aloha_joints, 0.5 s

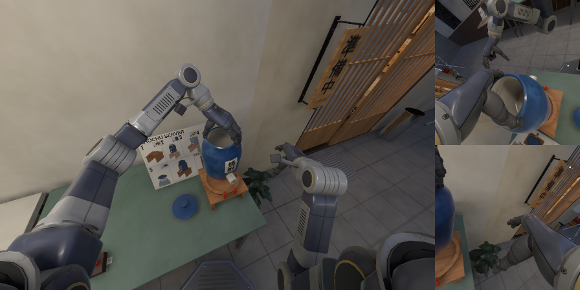R joints 18 8 -6 132 4 -85 17, 457 -252 329, 34 16 -93, 88 -39 26, 96, tips 15 -12 123, 24 105 124, 6 106 125, -10 40 67, -22 39 60. L joints 8 81 -56 60 96 -96 -61, 510 -30 404, 3 0 -100, 39 92 1, 96, tips 19 13 122, 22 -115 119, 3 -114 123, -13 -113 119, -28 -105 101. Torso joints 725. Base. Camera 118 -5 786, 69 -3 -72, -4 -100 0
[0.144, 1.414, -0.976, 1.046, 1.683, -1.682, -1.070, 1.00, 0.019, 0.013, 0.122, 0.022, -0.115, 0.119, 0.003, -0.114, 0.123, -0.013, -0.113, 0.119, -0.028, -0.105, 0.101, 0.317, 0.142, -0.106, 2.305, 0.073, -1.491, 0.299, 1.00, 0.015, -0.012, 0.123, 0.024, 0.105, 0.124, 0.006, 0.106, 0.125, -0.010, 0.040, 0.067, -0.022, 0.039, 0.060, 0.725, 0.000, 0.000, 0.000]

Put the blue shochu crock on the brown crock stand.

[0.116, 1.364, -0.989, 1.016, 1.660, -1.665, -1.171, 1.00, 0.016, -0.023, 0.124, 0.021, -0.089, 0.127, 0.004, -0.098, 0.125, -0.012, -0.106, 0.121, -0.028, -0.105, 0.102, 0.318, 0.137, -0.105, 2.309, 0.075, -1.489, 0.298, 1.00, 0.015, -0.012, 0.123, 0.023, 0.106, 0.124, 0.006, 0.106, 0.125, -0.010, 0.040, 0.066, -0.022, 0.039, 0.060, 0.725, 0.000, 0.000, 0.000]
